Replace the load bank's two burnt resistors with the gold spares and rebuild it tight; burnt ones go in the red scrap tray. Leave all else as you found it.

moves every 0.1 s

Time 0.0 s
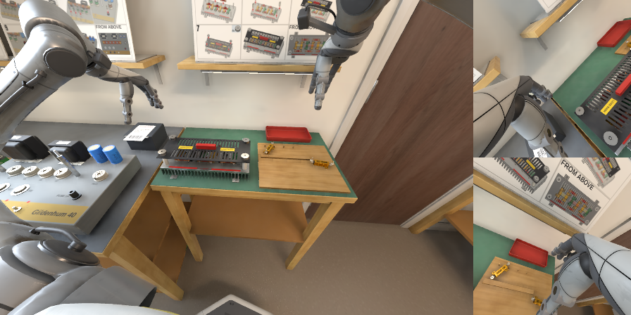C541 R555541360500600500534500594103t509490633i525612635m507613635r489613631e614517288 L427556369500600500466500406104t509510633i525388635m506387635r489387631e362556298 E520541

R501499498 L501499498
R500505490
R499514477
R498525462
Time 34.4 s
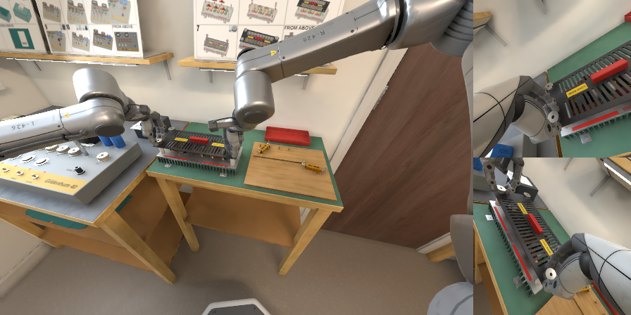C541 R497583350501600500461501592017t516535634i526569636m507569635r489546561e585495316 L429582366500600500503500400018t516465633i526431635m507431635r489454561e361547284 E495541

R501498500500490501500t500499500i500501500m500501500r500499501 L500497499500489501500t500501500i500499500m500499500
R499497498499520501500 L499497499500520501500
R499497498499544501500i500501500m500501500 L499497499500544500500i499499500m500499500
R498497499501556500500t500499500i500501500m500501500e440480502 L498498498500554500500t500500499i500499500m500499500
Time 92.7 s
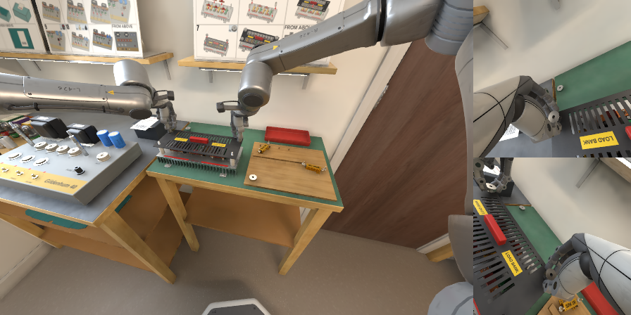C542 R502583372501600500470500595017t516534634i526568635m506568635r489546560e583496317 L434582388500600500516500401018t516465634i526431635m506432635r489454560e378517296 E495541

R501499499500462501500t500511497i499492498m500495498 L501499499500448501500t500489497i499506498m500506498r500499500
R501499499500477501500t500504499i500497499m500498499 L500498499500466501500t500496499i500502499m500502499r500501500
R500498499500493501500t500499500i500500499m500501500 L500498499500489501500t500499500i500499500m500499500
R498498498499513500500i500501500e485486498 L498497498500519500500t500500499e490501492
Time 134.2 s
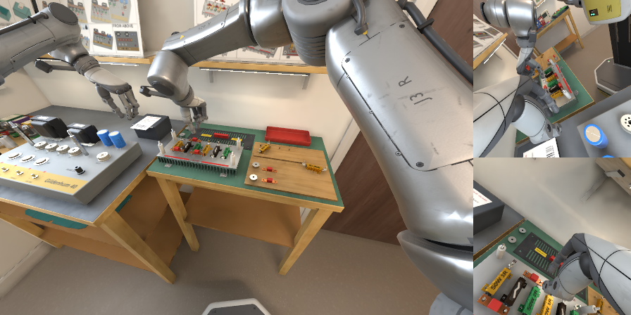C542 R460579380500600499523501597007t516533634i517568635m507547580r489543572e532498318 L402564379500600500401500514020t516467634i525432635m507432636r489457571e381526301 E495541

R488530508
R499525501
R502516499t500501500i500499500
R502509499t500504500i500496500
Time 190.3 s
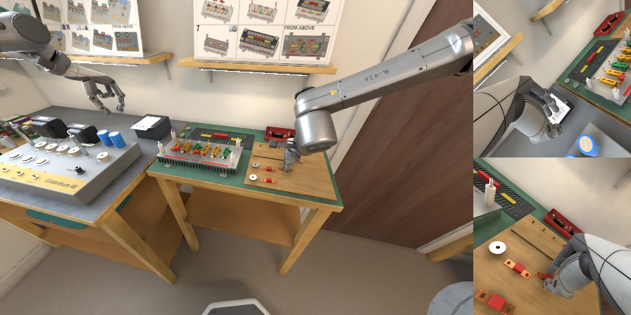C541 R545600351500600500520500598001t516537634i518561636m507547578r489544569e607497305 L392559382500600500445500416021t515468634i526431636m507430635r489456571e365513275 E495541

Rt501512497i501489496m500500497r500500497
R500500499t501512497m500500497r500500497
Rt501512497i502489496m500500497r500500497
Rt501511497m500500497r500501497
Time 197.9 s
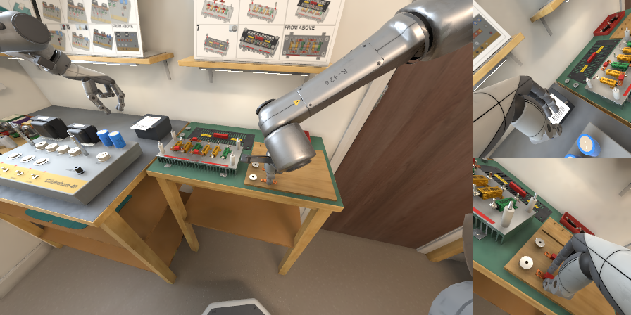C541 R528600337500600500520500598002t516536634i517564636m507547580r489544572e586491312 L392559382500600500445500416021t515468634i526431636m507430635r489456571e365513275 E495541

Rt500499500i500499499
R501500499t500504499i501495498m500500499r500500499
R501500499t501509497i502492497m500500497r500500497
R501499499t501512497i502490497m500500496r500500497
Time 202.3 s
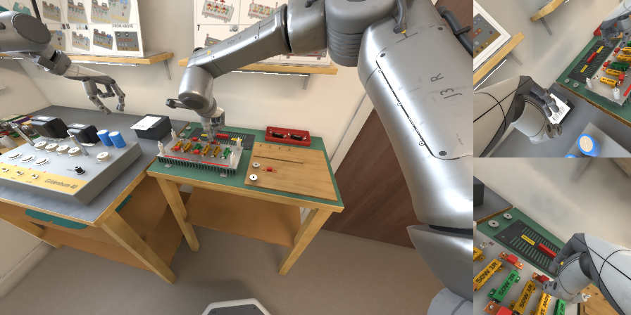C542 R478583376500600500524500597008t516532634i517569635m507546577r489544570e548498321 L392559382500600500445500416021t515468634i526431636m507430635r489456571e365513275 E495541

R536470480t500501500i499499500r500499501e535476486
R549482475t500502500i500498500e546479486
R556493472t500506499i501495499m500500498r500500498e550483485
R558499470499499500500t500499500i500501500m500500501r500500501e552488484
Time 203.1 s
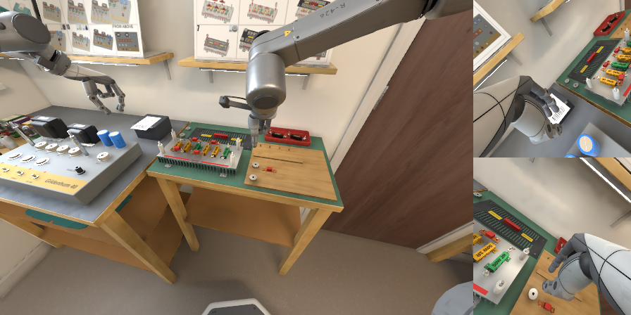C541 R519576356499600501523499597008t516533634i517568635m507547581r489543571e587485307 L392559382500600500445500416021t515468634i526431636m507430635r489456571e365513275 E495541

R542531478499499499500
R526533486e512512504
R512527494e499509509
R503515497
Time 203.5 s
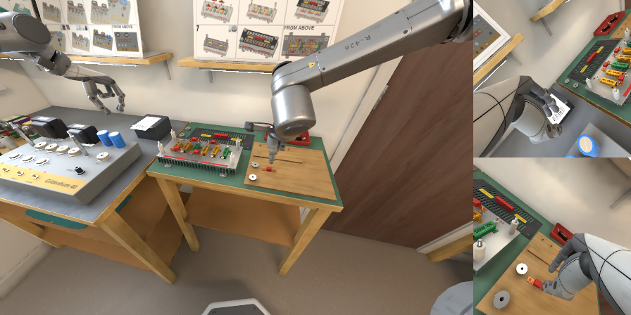C541 R530589350499600500522500598008t516533634i517568635m507547581r489543571e594489306 L392559382500600500445500416021t515468634i526431636m507430635r489456571e364513275 E495541

R501506498
hold
hold
R500508500500501500500
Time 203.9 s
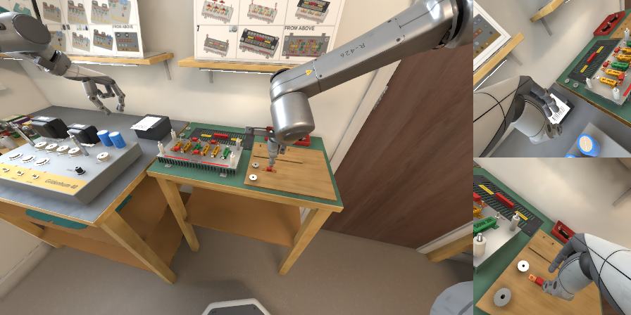C541 R530590349500600500522500598008t516533634i517568635m507547581r489543571e594490307 L392559382500600500445500416021t515468634i526431636m507430635r489456571e365513275 E495541

R500517501
R500520500500501500500
R500518499t501502500
R501513499t501505500i500497500
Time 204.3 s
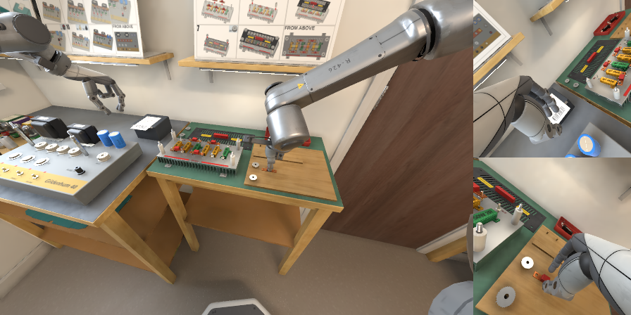C541 R530598350500600500523500597008t516533634i517568635m507547581r489543571e591493311 L392560382500600500445500416021t515468634i526431636m507430635r489456571e365513275 E495541

R501508499t501505500
R501503499t501505500i500496500
Rt501504500i501496500
Rt500499500
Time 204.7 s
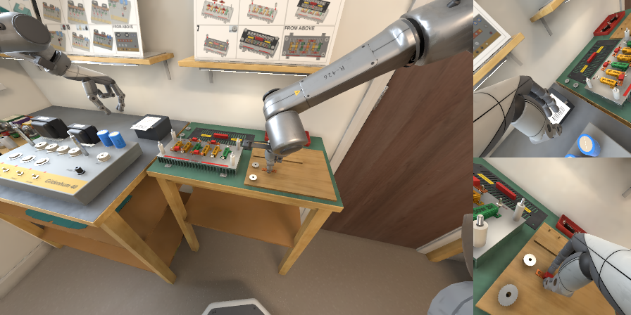C541 R530600350500600500523500597001t516538635i517565635m507547581r489543571e590494313 L392559382500600500445500416021t515468634i526431636m507430635r489456571e365513275 E495541

Rt500503499i500498499m500500499
Rt501508497i501495498m500500497r500501498
R501498499t501513496i501491497m500500496r500500497
R501494499t501512496r500500497
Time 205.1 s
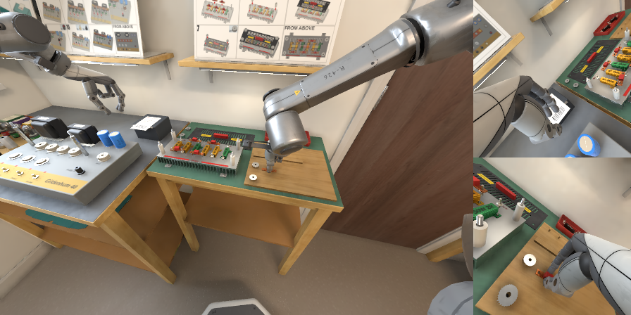C541 R530600350500600500523500597000t517540634i517564635m507547578r489544569e590494313 L392559382500600500445500416021t515468634i526431636m507430635r489456571e365513275 E495541

R500482499t501510497m500500497r500500497
R498468499t501510497i502490497m500500497r500500497e505485485
R488454501t501510497m500500497r500500497e500479482
R476448503t501510497m500500497r500501497e490479485
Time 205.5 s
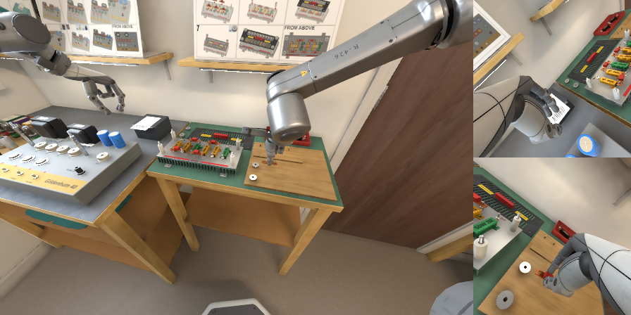C541 R529591350500600500523500597000t517540634i517564635m507547575r489544566e592488307 L392559382500600500445500416021t515468634i526431636m507430635r489456571e365513275 E495541

R459457505e472483498
R446472507t501510497m500500497r500501497e455490510
R438487509e444497517
R436496510t501510497m500500497r500501498e440504518
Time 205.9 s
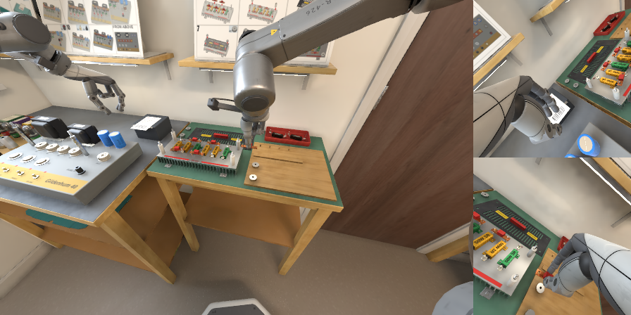C541 R508575353500600500524500597000t517540634i518564635m507548571r489545562e576483309 L392559382500600500445500416021t515468634i526431636m507430635r489456571e365513275 E495541

R437504509e440509518
R444510507501499501500t501510497m500501498r500501499e445514516
R463518504e461515513
R483523502
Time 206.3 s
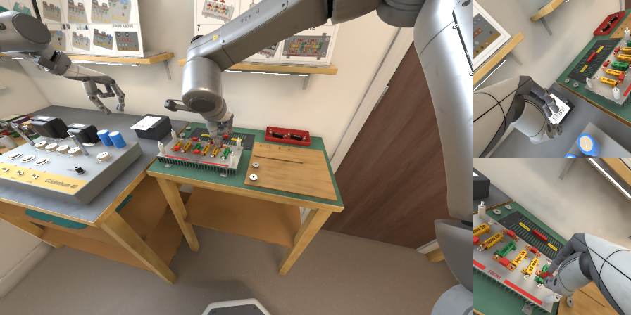C541 R486578356501600500523500597000t517540634i518564635m507548569r489546561e554487314 L392559382500600500445500416021t515468634i526431636m507430635r489456571e365513275 E495541

R497516501
R501506499
hold
hold
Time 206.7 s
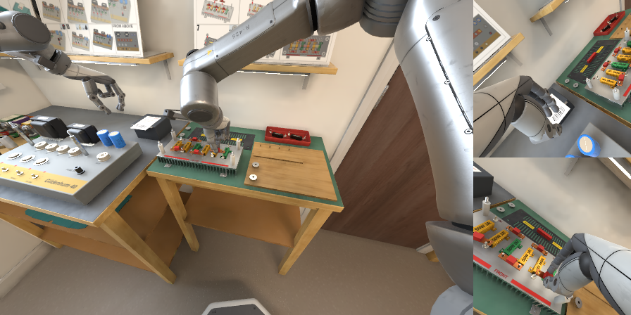C541 R484583357500600500523500597000t517540634i518564635m507549568r489546561e552489316 L392559382500600500445500416021t515468634i526431636m507430635r489456571e365513275 E495541

R501503499
R501506499
R501509499
R501510499
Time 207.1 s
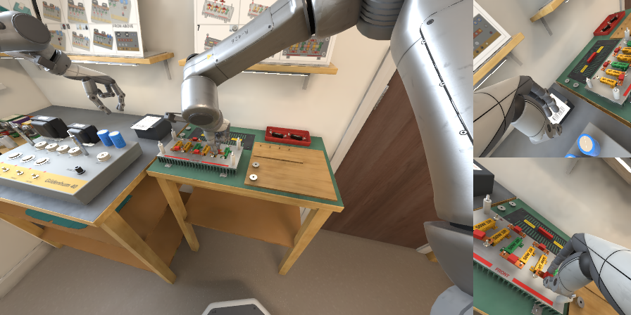C541 R483586357500600500523500597000t517540634i518564635m507549568r489546561e551490317 L392559382500600500445500416021t515468634i526431636m507430635r489456571e365513275 E495541

R501509499
R502506499t501507498i500492498
R502503499t500502499i500497499
R501501499t500499500i501500500
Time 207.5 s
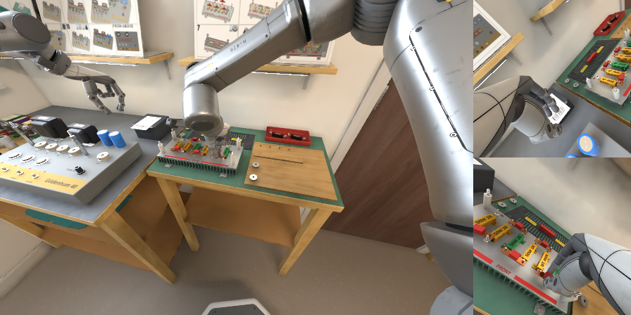C541 R484589357500600500523500597001t517539634i517564635m507549568r489546561e551491318 L392559382500600500445500416021t515468634i526431636m507430635r489456571e365513275 E495541

Ri501501500
Ri500501500
Rt500499500i500501500
Rt500497500i500503500
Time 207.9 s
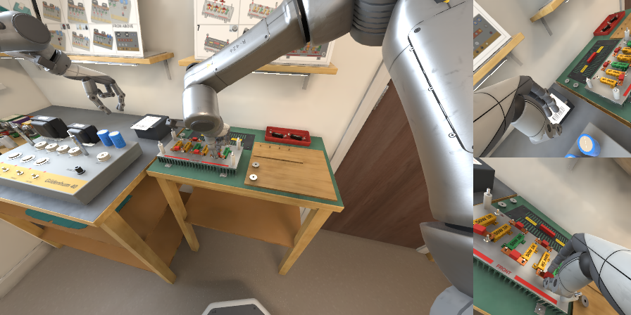C541 R484589357500600500523500597003t516538634i518565635m507549568r489546561e550491318 L392559382500600500445500416021t515468634i526431636m507430635r489456571e365513275 E495541

Rt499496500i499504500
Rt499496500i499503500m500500502r500499502
Ri499501500m500498504r500499505 L502499499
R501498499t500498500m500499504r500499506 L513501501500499500500
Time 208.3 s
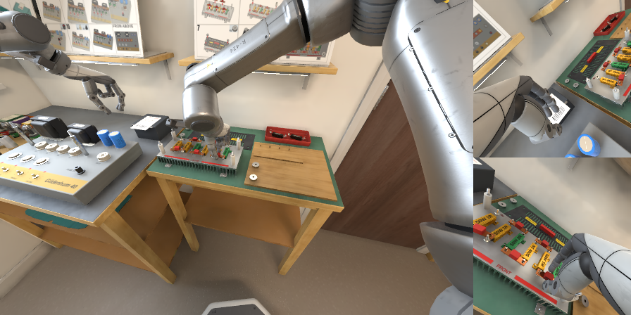C541 R484589357500600500523500597008t516533634i517569636m507548570r489545563e550491318 L392559382500600500445500416021t515468634i526431636m507430635r489456571e365513275 E495541

R501496499m499499508r500499506 L528503504500497500500e508494509
R503483499r500499505 L545506507500495501500e512492513
R506469499t500499500i500501500m500500505r500499504 L557508509500493501500e516491518
R523465496t499495500i499504500 L563510510501493500500e520491523
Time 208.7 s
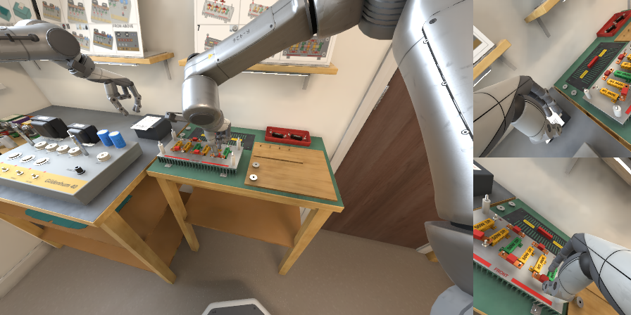C541 R484585357500600500523500597009t516532634i517569636m507547577r489544570e553489316 L405562384500600499450499414021t515468634i526431636m507430635r489456571e369510279 E495541

R545472493t499494500i499505500m500500502 L564510510501493500500e524491526
R562484491 L565510510501493500500e528491528
R569494491i500502500 L566510511500493500500e532492530
R571500490 L565510511500493500500e535494531
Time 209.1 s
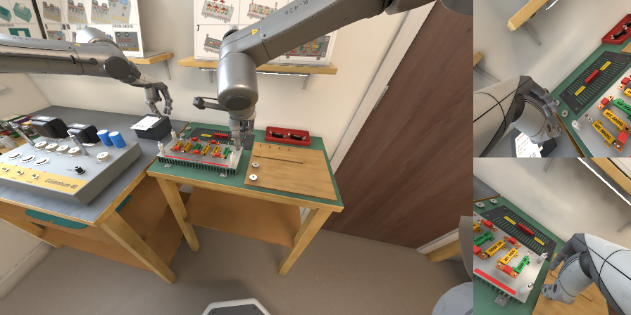C541 R506575354499600501523500597017t515527634i516574636m507547580r489544571e575483309 L434567390500600500460499408021t515468634i526431636m507430635r489456571e380505290 E495541

R570501490 L564510511501493500500e538496532
R559501491 L563510510501493499500e541496531
R546501492 L564510510501492499500
R527501495 L563512511501492500500
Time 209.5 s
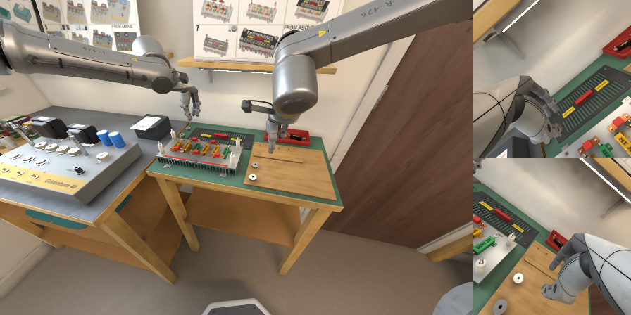C541 R528576351499600501522500597017t515527634i516574636m507547580r489544571e598485300 L457571394500600500468499405021t515468634i526431636m507430635r489456571e396503302 E495541

L561514513501493500500
L547526517501495500500e544516529
L529539522e534526527
L513541521500499499500e522530522
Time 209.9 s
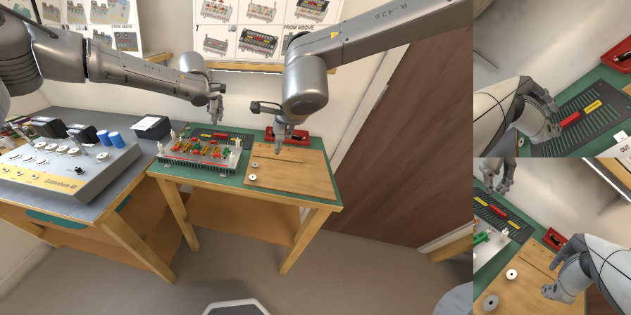C541 R532576350499600500523500597017t515527634i516574636m507547580r489544571e600486299 L479579401499600500477500403021t515468634i526431636m507430635r489456571e414509314 E495541

L504533516e514526516
L500519508
hold
L499499500
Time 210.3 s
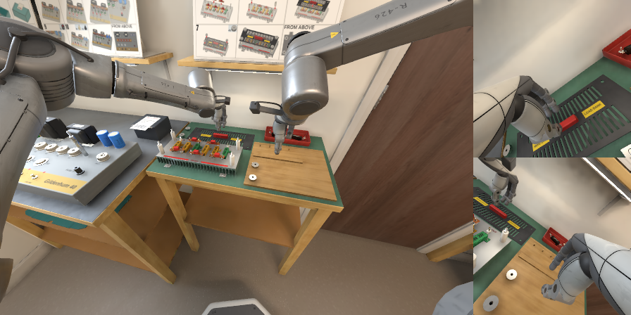C542 R532576350500600500523500597017t515527634i516574636m507547580r489544571e600486299 L482591406500600499477499403021t515468634i526431636m507430635r489456571e417515318 E495541

L499499499501500500500
hold
hold
hold
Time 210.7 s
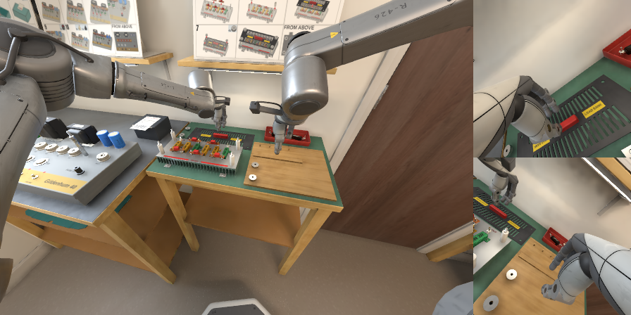C541 R532576350500600500523500597017t515527634i516574636m507547580r489544571e600486299 L482591407500600500477500403021t515468634i526431636m507430635r489456571e417515318 E495541

hold
L499499499
R499498499 L498499499
L498499498
hold
R499499498
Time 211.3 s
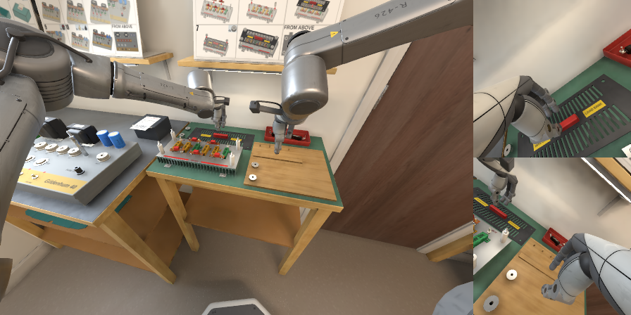C541 R532576350500600500523500597017t515527634i516574636m507547580r489544571e600486299 L481591407500600500477500403021t515468634i526431636m507430635r489456571e417515318 E495541

L499499499
Ri500501500
Rt499494502i501509502m499501509
Rt497481502i502520502m498511532
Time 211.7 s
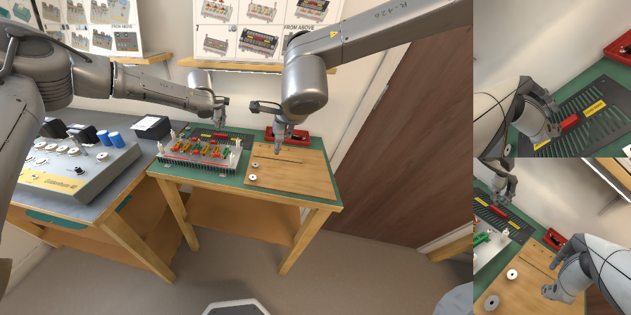C541 R532576350500600500523500597020t514525635i517577636m507547582r489544571e600486299 L481591407500600500477500403021t515468634i526431636m507430635r489456571e417515318 E495541

Rt495471500i505528500m498540549
Rt496472497i508527497m499555541
Rt497482497m502551520
Rm502529504
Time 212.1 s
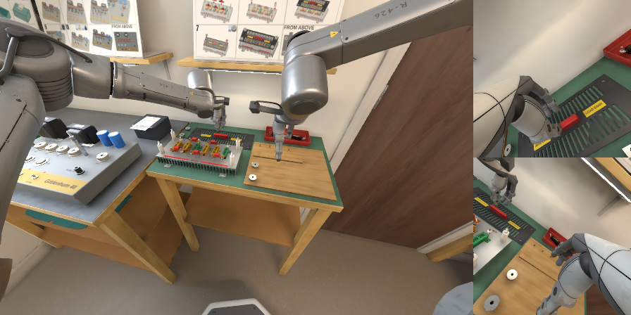C541 R532576350500600500523500597096t509493634i524610635m505600635r489544571e600486299 L481591407500600500477500403021t515468634i526431636m507430635r489456571e417515318 E495541

Rm502512500
hold
Lt500501500i500498500
Rm500501500 Lt498508501i499490502m499506496
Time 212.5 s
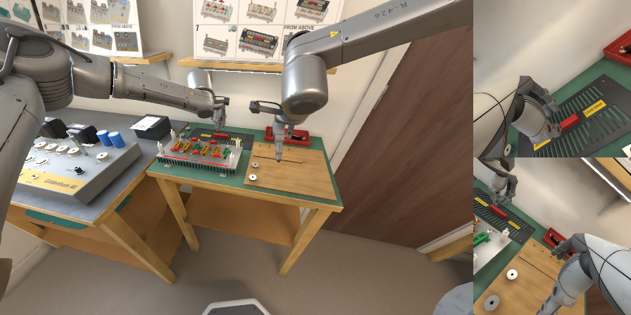C541 R532576350500600500523500597103t509490633i525612635m507612635r489544571e600486299 L481591407500600500477500403023t515469634i526429636m507430635r489456571e417515318 E495541

Lt496522502i497475502m498519479
Lt494533500i495466500m499520462
Lt495532498i494470497m502512458
Lt497521497i494483496m501504470
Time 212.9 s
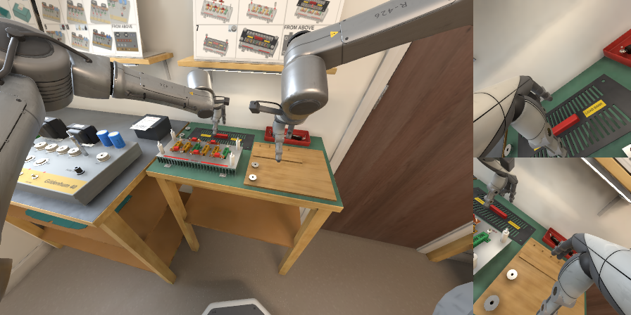C541 R532576350500600500523500597103t509490633i525612635m507613635r489544571e600486299 L481591407500600500477500403067t509505634i520391636m506452590r489456571e417515318 E495541

Lm500501487
Lm500501494
Li499498499
Rt501504501i500495501m500497500 L499494496t500495501i499502501
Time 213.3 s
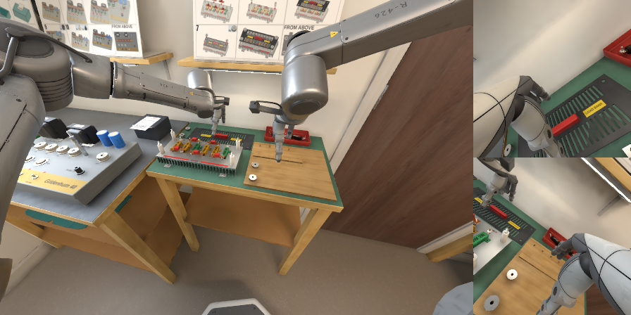C541 R532576350500600500523500597103t509490633i525612635m507613635r489544571e600486299 L481591407500600500477500403072t509510633i516391635m506453581r489456571e417515318 E495541

Rt501508501i500491501m500494500 L498481490t501492501i499506501
Rt502510500i500489500m500491500 L494468481t502490500i500508500
Rt502510500i500489500m500490500 L487458472500498500500t501490500i500509500
Rt502509500i500490500m500489500 L476462463500496500500t501490500i500509499e473470474
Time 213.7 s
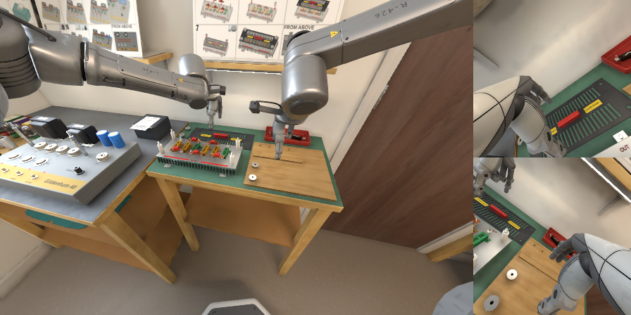C542 R532576350500600500523500597080t511503634i525597635m507601635r489544571e600486299 L478578398500600501479501402054t511497634i516401636m506453580r489456571e411508313 E495541

Rt502509500i500490500m500489500 L464477458499493500500t502490500i500510500e465475470
Rt502510500i500490500m500489500 L454492455499491500500t502490500i500510500e458485468
Rt502511500i500490500m500490500 L449499454499489500500t502490500i500510500e455492466
Rt502510500i500489500m500490500 L449501454499489500500t502490500i500511500e457495465
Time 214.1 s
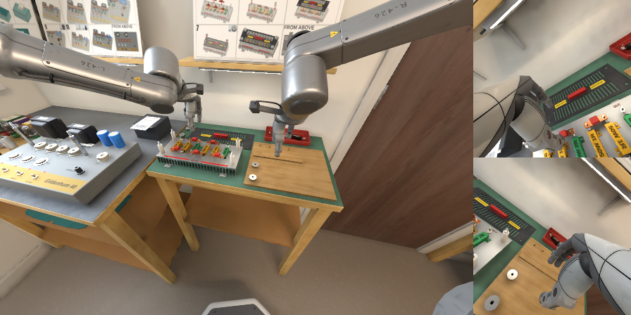C541 R532576350500600500523500597053t513516634i525584636m507587635r489544571e600486299 L460574380500600501492501400034t513485634i516415636m506453580r489456571e394500299 E495541

Rt502510500i500489500m500489500 L451503455499490500500t501491500i500511500e460499465
Rt501509500i500495500m500489500 L458507461499491501500t501492500i500511500
Rt500502500i500496500m500495500 L471515473498494501500t501493500i500511500
Rt500502500m500496500 L485519486498497500500t501492500i500506500
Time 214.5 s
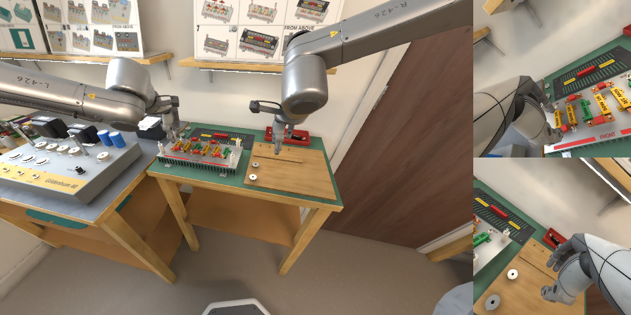C541 R532576350500600500523500597036t514524634i525576636m507576635r489544571e600486300 L446577368500600501502501400019t514476634i516427636m507453580r489456571e380501287 E495541

Rt499500500i500499500m500499500 L494513495t501491500i500505500
Rt500505499i500497499m500497499r500500499 Lt500498500i501506499m500500499
Rt500501500i501500500m500499500r500500501 L500499498i500502500m500499500
Rt500501500i500499500r500500501 Lt500499500
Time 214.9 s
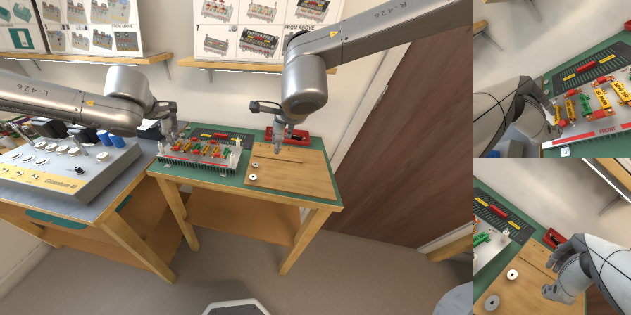C541 R532576350500600500523500597031t515526634i526574635m507574635r489544571e600486299 L444581366500600500503500400012t515471634i517432636m507453580r489456571e378503286 E495541

Rt500505500i500498500m500498500r500500499 Lt500497499i500502499
Rt500501500i500501500m500501500r500500499 Lt501491498i501509497m500500498r500500498
R501500500m500501500 L501500500t500499500i499499500m500501500r500500501
Rr500500501 L501500500t500499500i500501500r500500501
